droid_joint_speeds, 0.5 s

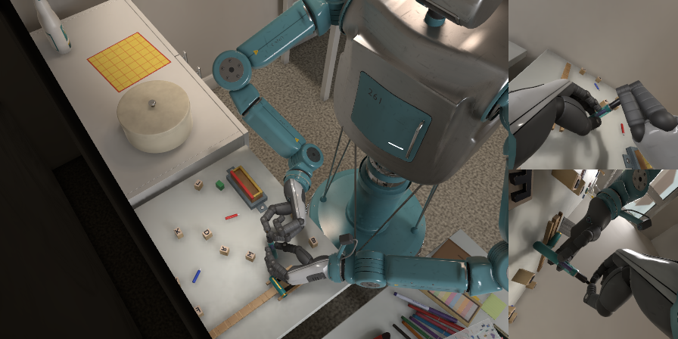R joints 81 20 -120 107 -44 -78 45, 546 -4 120, 99 -15 -8, 16 95 27, 0, tips 17 37 106, 19 53 107, 7 44 68. L joints 50 38 -71 93 57 -6 85, 532 16 50, -3 -97 -24, -98 -2 21, 8, tips 12 -40 122, 24 -61 126, 7 -64 126. Torso joints 251. Base. Camera 833 294 1020, -36 -41 -84, -73 68 -2

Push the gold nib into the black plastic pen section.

[-0.02, -0.01, 0.00, -0.04, -0.02, 0.01, 0.02, 1.00, 0.000, 0.000, 0.000, 0.000, 0.000, 0.000, 0.000, 0.000, 0.000, 0.02, -0.01, -0.05, -0.04, 0.02, 0.05, -0.01, 1.00, 0.000, 0.000, 0.000, 0.000, 0.000, 0.000, 0.000, 0.000, 0.000, 0.000, 0.000, 0.000, 0.000]
